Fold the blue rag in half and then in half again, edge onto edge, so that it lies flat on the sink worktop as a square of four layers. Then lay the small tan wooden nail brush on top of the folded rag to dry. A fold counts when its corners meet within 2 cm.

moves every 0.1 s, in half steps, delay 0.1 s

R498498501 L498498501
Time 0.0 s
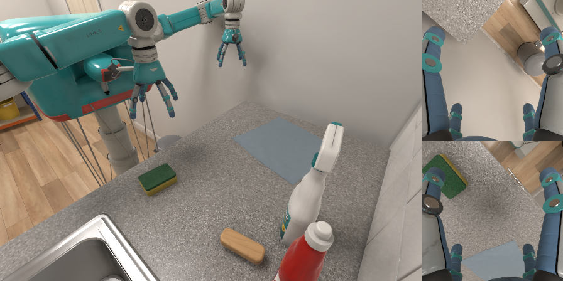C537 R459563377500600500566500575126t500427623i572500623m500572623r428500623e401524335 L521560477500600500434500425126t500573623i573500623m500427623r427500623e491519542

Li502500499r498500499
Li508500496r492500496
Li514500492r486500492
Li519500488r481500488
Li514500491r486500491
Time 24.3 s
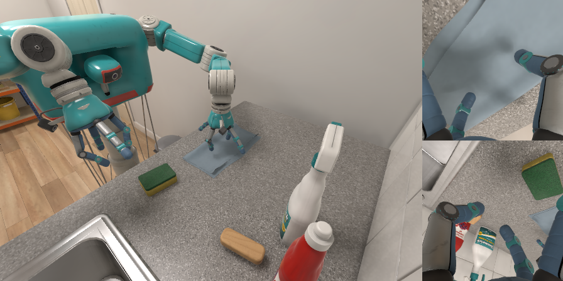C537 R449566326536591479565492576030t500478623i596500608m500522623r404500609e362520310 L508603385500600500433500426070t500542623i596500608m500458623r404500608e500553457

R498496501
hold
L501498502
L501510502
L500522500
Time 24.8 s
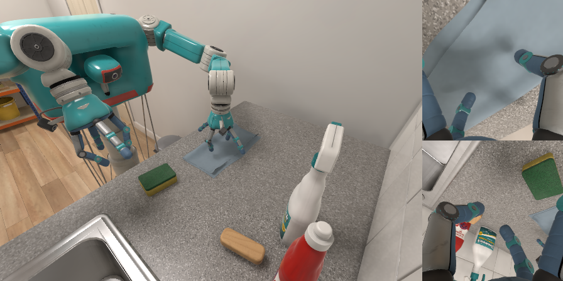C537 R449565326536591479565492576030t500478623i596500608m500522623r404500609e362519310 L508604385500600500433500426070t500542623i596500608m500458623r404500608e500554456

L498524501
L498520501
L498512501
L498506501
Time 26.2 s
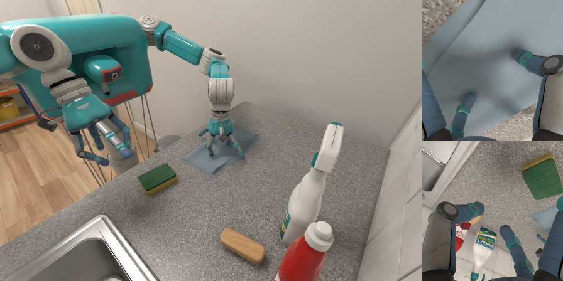C537 R449565326536591479565492576030t500478623i596500608m500522623r404500609e362519310 L508609385501600500433501426071t500542623i596500608m500458623r404500608e499556456

L497502504498512501500
L496502505498520501500
L494502505498526501500
L494502505499530503500
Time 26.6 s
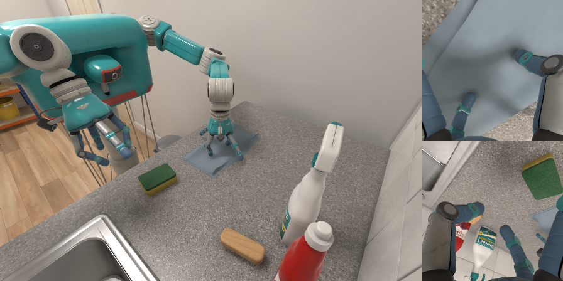C537 R449565326536591479565492576030t500478623i596500608m500522623r404500609e362519310 L507609385501600500425500433070t500542623i596500608m500458623r404500608e500556457

L494502505501534502500
L494502505500536500500
L491500505498536501500
L491500505498536501500
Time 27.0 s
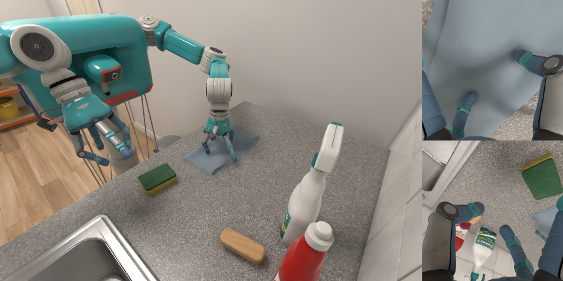C537 R449565326536591479565492576030t500478623i596500608m500522623r404500609e362519310 L506609386501600501413501451070t500542623i596500608m500459623r404500608e500555457

L492502506498538501500
L494502505499538503500
L494500505499536503500
L493502504498536501500m500500501
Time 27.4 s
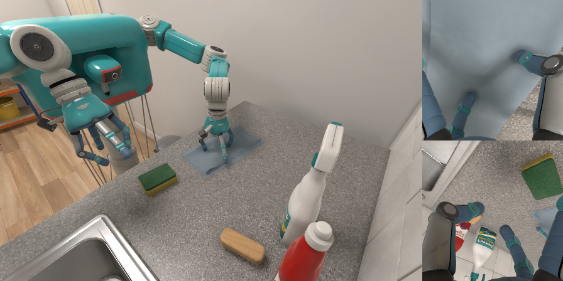C537 R449565326536591479565492576030t500478623i596500608m500522623r404500609e362519310 L505609387500600500403500476070t500542623i596500608m500459623r404500608e501554459

L491502505498538501500
L489500506501538502500
L492500506501536502500
L492502506499536503500m500501500
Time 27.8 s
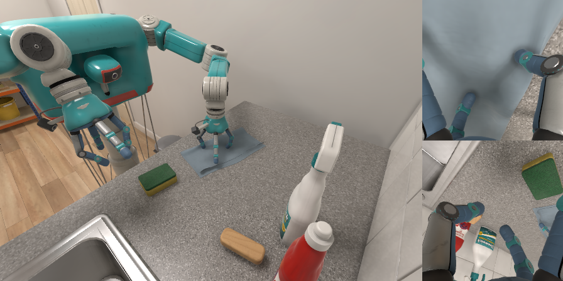C537 R449565326536591479565492576030t500478623i596500608m500522623r404500609e362519310 L504609387501600500400501502071t500542623i596500608m500458624r404500608e502553459

L492502506498536501500
L492502506500536500500
L491500505501538502500
L491500505501538502500
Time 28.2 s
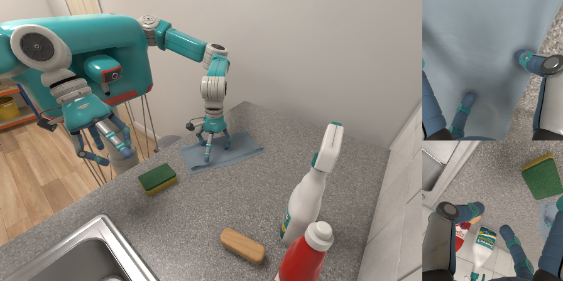C537 R449565326536591479565492576030t500478623i596500608m500522623r404500609e362519310 L503609388501600499404501528071t500542623i596500608m500458623r404500608e502553461

L492502506501536502500
L492502506499534503500
L492500506498534501500
L492502506500530500500m500501500
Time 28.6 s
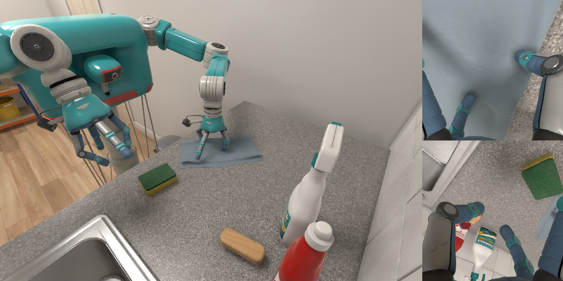C537 R449565326536591479565492576030t500478623i596500608m500522623r404500609e362519310 L501609389500600499415500552071t500542623i596500608m500458623r404500608e503552461

L494502505501524502500
L496502505501516502500
hold
hold
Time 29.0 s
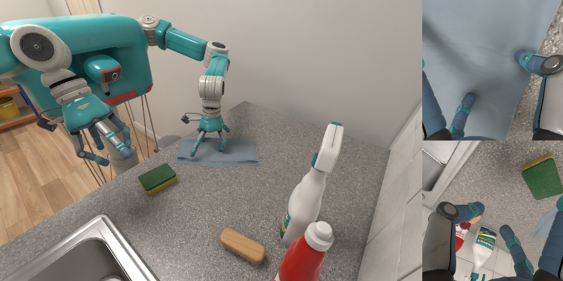C537 R449565326536591479565492576030t500478623i596500608m500522623r404500609e362519310 L501609390500600499425500566070t500542623i596500608m500458623r404500608e503551462

hold
L497488499500496500500
L496480497502488499500t500500499
L494472489502472499500
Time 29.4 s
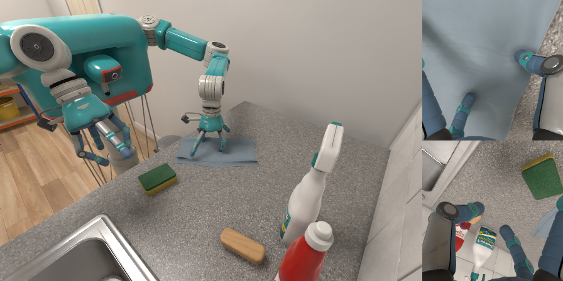C537 R449565326536591479565492576030t500478623i596500608m500522623r404500609e362519310 L500609390500600499425500566070t500542623i596500608m500459623r404500608e503551462

L492472484502458499500
L492480480502448499500t500500501m500499500
L491492478502444499500t500500501
L490502480500450500500
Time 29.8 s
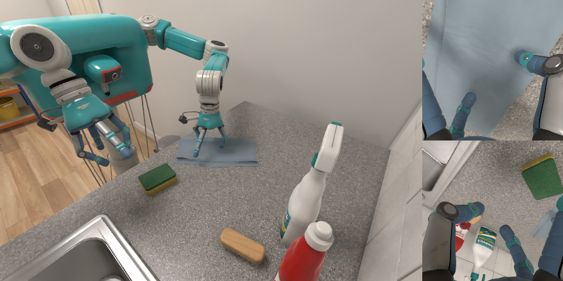C537 R449565326536591479565492576030t500478623i596500608m500522623r404500609e362519310 L499604386501600500409500541070t500542623i596500608m500459623r404500608e502549458

L492510484499458498500
L494514489499472498500
L497512495500484500500
L497506499
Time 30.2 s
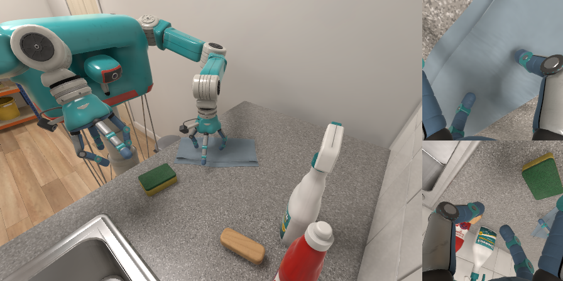C537 R449565326536591479565492576030t500478623i596500608m500522623r404500609e362519310 L498606382501600500401501512070t500542623i596500608m500458623r404500608e500551454

hold
L498496501499500498500
hold
hold
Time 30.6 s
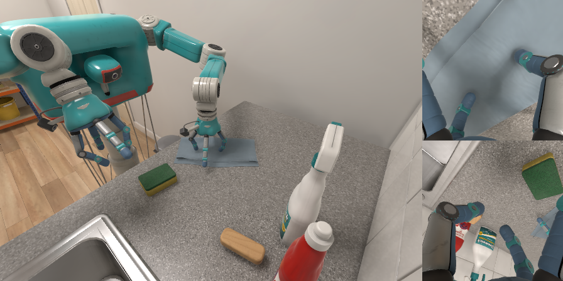C537 R449565326536591479565492576030t500478623i596500608m500522623r404500609e362519310 L498607382501600500400501508070t500542623i596500608m500458623r404500608e500551454

L499498503
L501504502
L501510502
L500512500
